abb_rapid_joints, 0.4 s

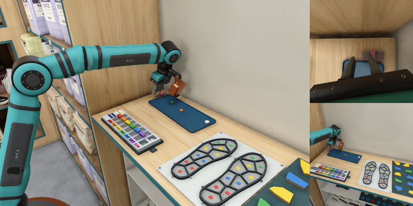R joints 1 20 78 22 91 69, 827 66 46, -13 38 -92, 95 32 -1, 33. Camera 327 -867 523, 41 79 -46, 87 -49 -7
MoveAbsJ [1.2,19.6,77.5,21.9,91.3,68.7], vmax, fine, tool0;
g_MoveTo 33.3;

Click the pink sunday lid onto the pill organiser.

MoveAbsJ [0.1,20.7,76.8,21.9,85.3,80.5], vmax, fine, tool0;
g_MoveTo 26.3;
